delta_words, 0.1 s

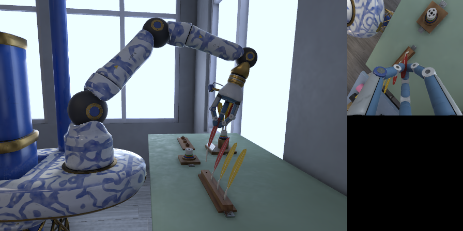R 161 149 779, -37 92 -11, 88 39 26, 0, tips 0 -9 146, 6 4 145, -6 4 146. Base. Camera 345, 0 16 99, 100 -2 0

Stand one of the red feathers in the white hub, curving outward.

R left 19 up 8 away 37 ccw 16 tipright 1 open 3t500514492i484490488m517489487 B500500500
